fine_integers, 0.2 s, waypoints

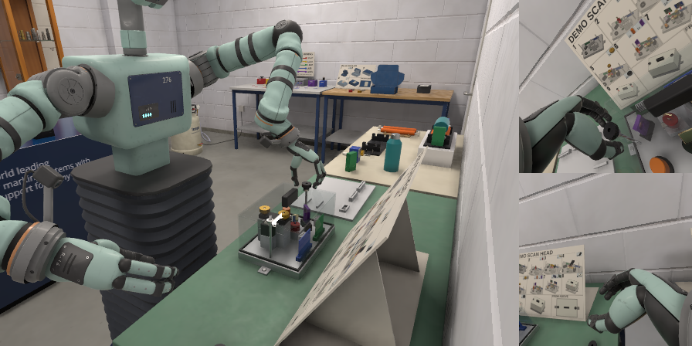R 510 -420 211, 14 81 -57, 99 -17 0, 35, tips 13 15 104, 20 63 105, 6 63 105. L 489 100 134, -1 -1 -100, -95 -31 1, 35, tips 13 -15 105, 20 -63 105, 5 -63 105. Base. Camera 803 -643 469, -49 80 -36, 85 52 -2
50965,-41983,21105,-18031,-15201,-9441,3542,1260,1502,10447,1975,6301,10516,553,6305,10508,48860,10000,13371,25320,-18412,-82,3508,1303,-1504,10467,2027,-6263,10481,543,-6280,10487,0,0,0

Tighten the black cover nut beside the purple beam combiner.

50970,-41948,21126,-18033,-15208,-9438,3557,1281,1482,10448,1967,6360,10525,555,6300,10512,48889,9878,13399,28873,-12405,-67,3495,1309,-1458,10466,2026,-6269,10478,541,-6286,10483,-8,0,-1
